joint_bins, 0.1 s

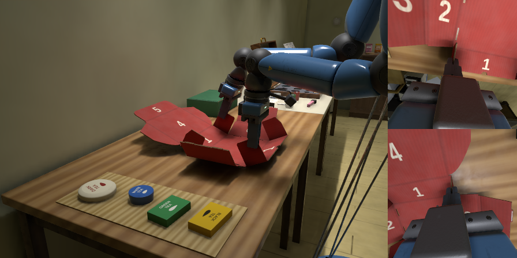R joints -12 11 80 -5 -70 13, 570 -129 81, 35 -1 -94, 0 -100 1, 2. L joints -20 -9 104 -1 -94 20, 371 112 81, 3 0 -100, 0 -100 0, 2. Torso joints 770. Base. Camera 119 913 396, 46 -83 -31, -88 -48 -2

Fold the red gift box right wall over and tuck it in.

128 126 130 128 127 128 9 130 134 121 131 121 126 9 128 128 128 128
